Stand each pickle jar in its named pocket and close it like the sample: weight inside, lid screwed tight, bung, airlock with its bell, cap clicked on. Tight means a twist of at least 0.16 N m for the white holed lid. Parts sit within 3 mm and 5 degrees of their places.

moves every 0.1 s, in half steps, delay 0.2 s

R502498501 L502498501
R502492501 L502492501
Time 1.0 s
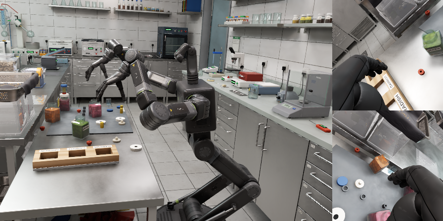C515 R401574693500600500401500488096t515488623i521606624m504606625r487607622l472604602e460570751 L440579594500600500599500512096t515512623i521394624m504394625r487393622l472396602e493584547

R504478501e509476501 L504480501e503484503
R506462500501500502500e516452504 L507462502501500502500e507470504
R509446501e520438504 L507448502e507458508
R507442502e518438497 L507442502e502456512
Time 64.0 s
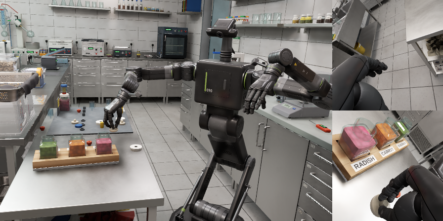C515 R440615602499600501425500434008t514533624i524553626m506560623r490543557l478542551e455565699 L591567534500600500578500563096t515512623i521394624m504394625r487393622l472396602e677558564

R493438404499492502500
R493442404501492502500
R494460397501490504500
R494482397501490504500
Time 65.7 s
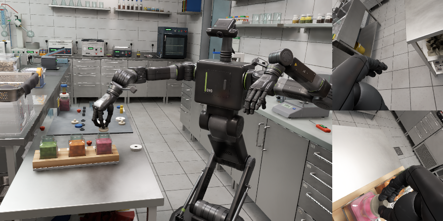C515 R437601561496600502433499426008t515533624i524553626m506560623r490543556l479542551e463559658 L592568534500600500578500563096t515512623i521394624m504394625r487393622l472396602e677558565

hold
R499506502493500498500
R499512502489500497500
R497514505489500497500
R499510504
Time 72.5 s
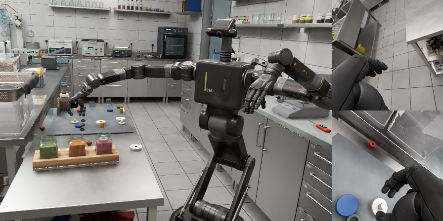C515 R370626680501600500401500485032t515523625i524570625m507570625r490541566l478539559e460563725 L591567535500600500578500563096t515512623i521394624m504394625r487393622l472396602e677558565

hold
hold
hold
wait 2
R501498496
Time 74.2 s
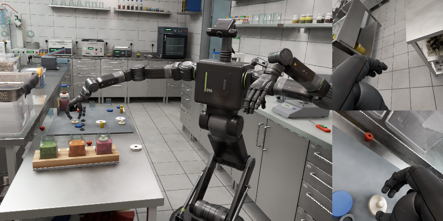C515 R368633682501600500401501486032t515523625i524570625m507570625r490541566l478539559e459566722 L591567535500600500578500563096t515512623i521394624m504394625r487393622l472396602e677558564

hold
hold
Rt500506500i500495500m500495500
hold
Rt500506500i500495500m500494500
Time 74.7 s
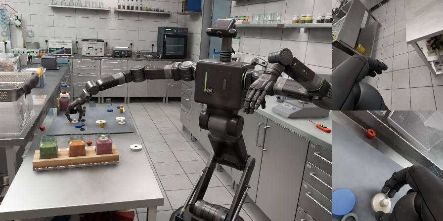C515 R368635682500600500401500486032t515523625i524570625m507570625r490541566l478539559e459567722 L591567535500600500578500563096t515512623i521394624m504394625r487393622l472396602e677558564

Rt500501500i500495500m500499500
Ri500495500
Ri500495500
Ri500495500
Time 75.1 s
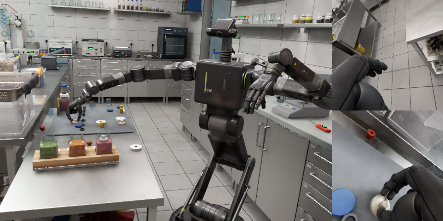C515 R368635682500600500401500486021t515529625i524564625m507565626r490541566l478539559e459566722 L591567535500600500578500563096t515512623i521394624m504394625r487393622l472396602e677558564

Ri500494500
R500496500t500499500i500494500
R500492500i500494500
R502486499t500503499i500499499m500498499
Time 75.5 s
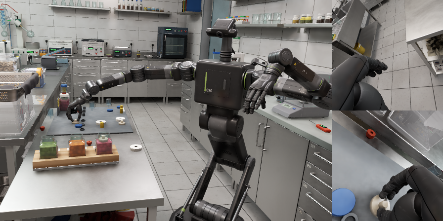C515 R368635682500600500401500486018t515528625i524557626m507566626r490541566l478539559e459566722 L591567535500600500578500563096t515512623i521394624m504394625r487393622l472396602e677558564

R502478499t500509498i499498498m499495498r500500499l500500499
R502470499t500503500i500497500m500497500r500499500l501500500
R500462500t500503501m500496501
R502468499t500502501i500498500m500496501r500500501l500500501
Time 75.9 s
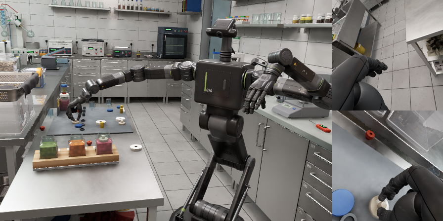C515 R368633682500600500401500486012t515531624i524553625m506564625r490541566l478539559e460566722 L591567535500600500578500563096t515512623i521394624m504394625r487393622l472396602e677558564

R502482499t500505500m500495500
R502494499t500506500m500494500
Rt500506500m500494500
Rt500505500m500494500
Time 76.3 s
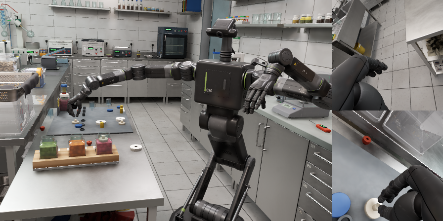C515 R368628682500600500401500486004t515535625i524550625m506558626r490540566l479539560e460564724 L591567535500600500578500563096t515512623i521394624m504394625r487393622l472396602e677558564

Rm500498499
R504494501t500498500i500505501m500504500
R509492501t500489500i502512501m500513500
Rt500484500i501519501m500516500
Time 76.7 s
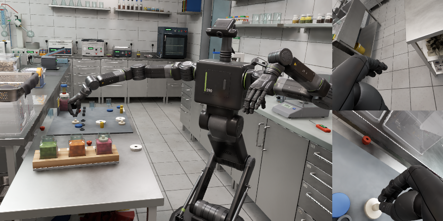C515 R368628682500600500401500486000t515540625i524551625m506552626r490540566l478539560e460564724 L591567535500600500578500563096t515512623i521394624m504394625r487393622l472396602e677558564

Rt500486500i500515500m500513500
Ri499508499
Ri499502499
hold
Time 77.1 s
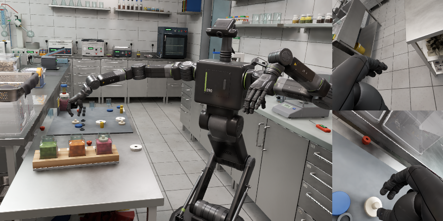C515 R369627683500600500401500486027t515526625i525568626m506568625r490540566l478539560e460563725 L591567535500600500578500563096t515512623i521394624m504394625r487393622l472396602e677558564

hold
R502510499502502499500
R502524499
R501530498
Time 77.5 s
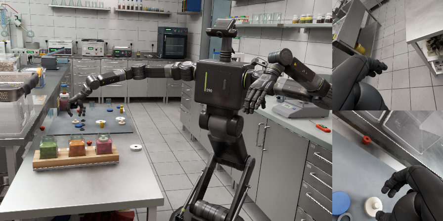C515 R369627683500600500401500486032t515523625i524570625m507570626r490540566l478539560e460564725 L591567535500600500578500563096t515512623i521394624m504394625r487393622l472396602e677558564

R500528500e497500490
R500522500e500500494
R502516499
R502510499
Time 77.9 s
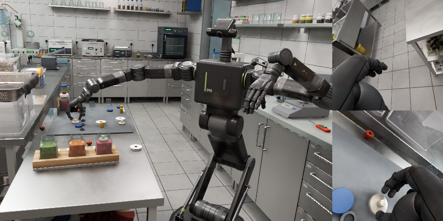C515 R369633683500600501401500487032t515523625i524570625m506571626r490540566l478539560e460565723 L591567535500600500578500563096t515512623i521394624m504394625r487393622l472396602e677558564

R502502499
hold
R502498499
hold
Rt500507500i500495500m500494500
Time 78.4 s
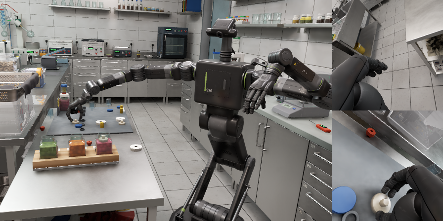C515 R369635683500600501401500487032t515523625i524570625m506571626r490540566l478539560e459565722 L591567535500600500578500563096t515512623i521394624m504394625r487393622l472396602e677558564

hold
Rt500507500i500495500m500494500
Rt500502499i500494500m500499499
hold
Ri500494500
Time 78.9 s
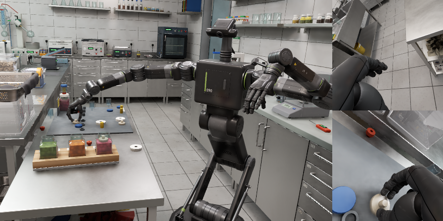C515 R369635683500600501401500487023t515528625i524565626m507567626r490540566l478539560e459565722 L591567535500600500578500563096t515512623i521394624m504394625r487393622l472396602e677558564

Ri500494500
Ri500494499
Rt500499500i500494499
Ri500495500
